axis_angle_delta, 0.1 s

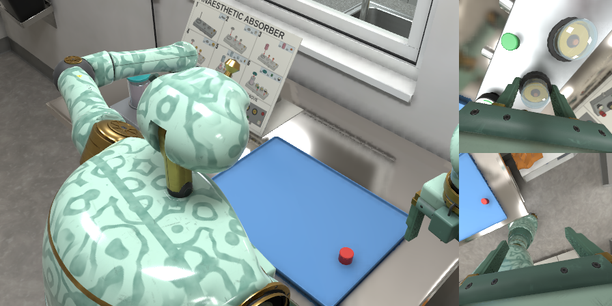R 331 -279 361, 0 0 -100, -5 -100 0, 110. L 395 548 64, -1 0 -100, 89 46 -1, 57. Base. Camera -208 -497 993, 44 61 -66, 81 -58 0

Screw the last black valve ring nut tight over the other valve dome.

right position: 0.0 0.0 0.0
left position: 0.0 0.1 0.0; rotation: -0.01 -0.01 -1.00 27.1; gripper: 4.5
base: 0.0 0.0 0.0
